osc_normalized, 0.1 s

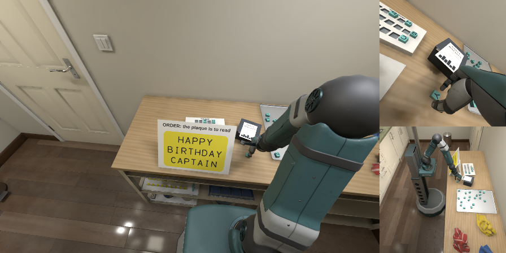R 453 -87 41, -15 8 -98, 94 -31 -17, 17, tips 15 24 125, 15 70 125, 6 43 74. Base. Camera 16 182 747, 63 7 -77, 12 -99 0

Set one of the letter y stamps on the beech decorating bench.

[-0.001, 0.000, -0.037, 0.000, 0.000, 0.000, 0.64, 0.000, 0.000, 0.000, 0.000, 0.000, 0.000, 0.000, 0.000, 0.000, 0.000, 0.000, 0.000]
